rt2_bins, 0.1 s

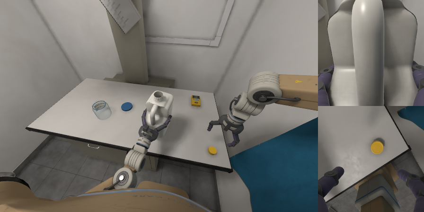R 402 -232 981, 0 1 -100, -62 -78 -1, 92, tips 0 -55 146, 0 54 147. L 438 92 1041, 98 -17 12, -17 -98 -1, 113, tips 0 68 146, 0 -61 148. Camera 96 14 1473, 67 13 -73, 19 -98 0

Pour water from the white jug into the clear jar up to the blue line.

0 129 137 132 128 127 115 68 128 128 128 128 128 128 128 146 133 130 126 136 58 128 128 128 128 128 128
